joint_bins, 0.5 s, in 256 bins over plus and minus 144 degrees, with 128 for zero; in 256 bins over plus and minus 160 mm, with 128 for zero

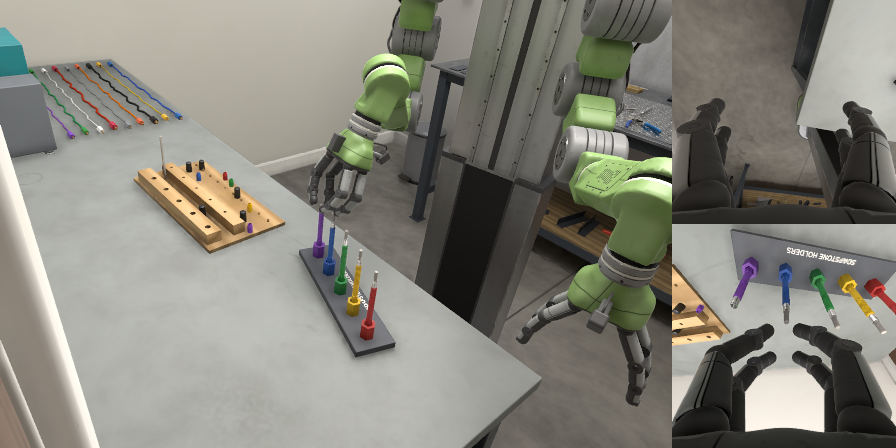R joints -24 -30 42 112 116 131 76, 420 -122 188, 40 -12 -91, 30 96 0, 20, tips 19 -18 147, 18 18 147, -18 17 146, -18 -18 146. L joints 26 -16 71 56 122 145 -174, 452 376 176, 0 0 -100, 0 -100 0, 126, tips 18 74 147, 18 -74 147, -18 -74 147, -18 74 147. Torso joints 842. Base. Camera 1054 394 670, -67 -51 -54, -65 76 8

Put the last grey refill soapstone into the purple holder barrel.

149 130 142 112 126 144 103 39 128 128 128 128 128 128 128 128 128 128 128 128 128 128 128 128 128 128 128 255 128 128 128 128 128 128 128 128 128 128 128 128 128 128 128 128
